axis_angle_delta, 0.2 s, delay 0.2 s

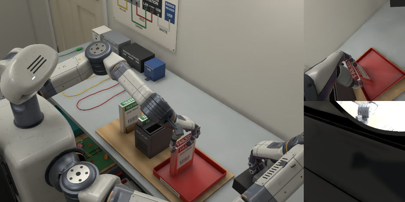R 477 -488 254, -1 0 -100, 0 100 0, 11, tips 15 32 124, 20 58 126, 4 58 125, -13 57 122, -28 54 109. L 473 -201 156, 0 -2 -100, -99 17 0, 72, tips 15 -4 126, 21 -68 124, 3 -114 123, -13 -111 120, -27 -93 108. Base. Camera -154 -748 998, 52 59 -62, 76 -65 1

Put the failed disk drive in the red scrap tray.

right position: -0.1 0.0 0.1; rotation: -0.34 -0.94 -0.04 0.1; gripper: 0.0; thumb: 0.1 1.7 -0.6; index: -0.1 -1.3 -0.5; middle: 0.0 -0.3 -0.1; ring: 0.0 -0.2 -0.1; little: 0.0 0.0 0.0
left position: -0.1 0.0 -0.6; rotation: 0.52 -0.85 0.03 0.1; gripper: 5.8; thumb: -0.1 -1.9 0.0; index: -0.1 0.2 0.0; middle: 0.2 1.1 0.2; ring: 0.1 0.7 0.2; little: 0.0 0.0 0.1
base: 0.0 0.0 0.0
